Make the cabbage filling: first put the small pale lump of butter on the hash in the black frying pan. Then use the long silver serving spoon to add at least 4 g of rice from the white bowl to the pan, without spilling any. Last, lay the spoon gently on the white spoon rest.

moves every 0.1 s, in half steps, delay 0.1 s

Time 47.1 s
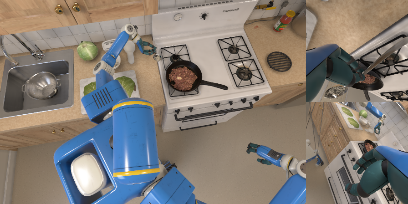C568 R614714265500600500433500574038t515520624i521574625m504574625e581689192 L502751446598519493520414548000t515460624i521449625m502448624e428720386

L608502484504516500500
L608498484506516499500
L606494483510518499500
L606490483514516499500
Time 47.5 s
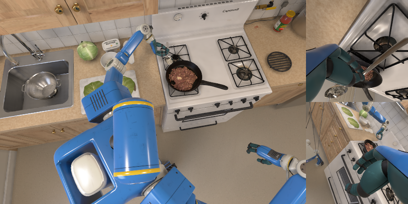C568 R614714265500600500433500574038t515520624i521574625m504574625e581689192 L525752443597519482525413542000t515460624i521449625m502448624e446718390

L606484483520516498500
L604482481522516496500
L592480482528514497500
L578476483535512495500
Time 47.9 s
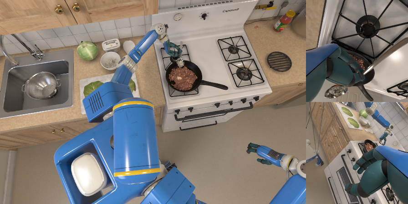C568 R614714265500600500433500574038t515520624i521574625m504574625e581689192 L549750439594521473528407523000t515460624i521449625m502448624e461715390

L556472483543508494500
L532468481551506491500
L508466475559502487500
L495460467570500484500e411530490
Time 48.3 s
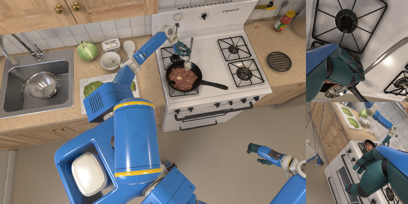C568 R615714265500600500433500574038t515520624i521574625m504574625e581689192 L557745437594525475524403494000t515460624i521449625m502448624e455719389

L488458457576500483500e403528485
L485456442582502481500e408530478
L484460428586502480500
L483464416592502480500
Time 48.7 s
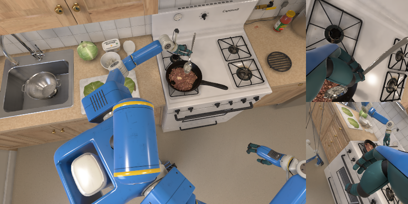C568 R614714264500600500433500574038t515520624i521574625m504574625e581689192 L555738428596524489514419444000t515460624i521449625m502448624e436725384

L482472406592504478500e451586415
L479480404592502478500e466608383
L478490410586500482500t507463478m503512493e477604371
L481500420576498485500e485584374
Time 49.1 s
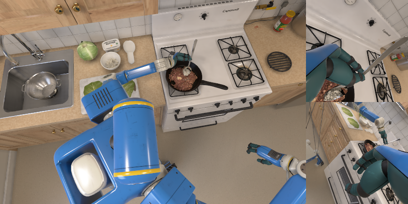C568 R614714264500600500433500574038t515520624i521574625m504574625e581689192 L552733410599514500504468405000t516460624i521449625m503448624e427743364

L485508440557498487500t506463479m501510495e494562391
L491512461539500491500m497507497e502544414
L493508467523500494500e504528438
L490504459t507463479m499509495e497520449
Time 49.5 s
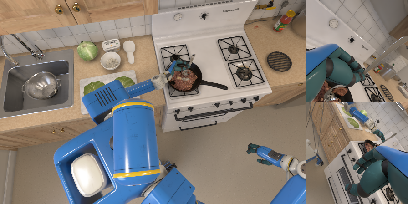C568 R614714264500600500433500574038t515520624i521574625m504574625e581689192 L549734399600507504504504400000t515459624i521448625m505447625e426753346

L493500485m500511494
L506498545500500500500
L508496549
L493498483m502511494
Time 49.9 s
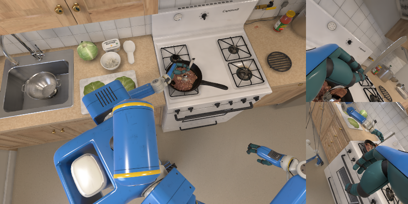C568 R614714264500600500433500574038t515520624i521574625m504574625e581689192 L550734401600506504504507400000t515459624i521448625m502448624e427752348

L489500463
L500496518m503512494
L508494547
L501496514e503494514
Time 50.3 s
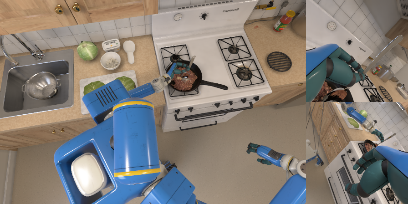C568 R614714264500600500433500574038t515520624i521574625m504574625e581689192 L550734401600506504504506400000t516459624i521448625m502450624e428753348

L494500479e491502489
L492498477
L493496489
hold
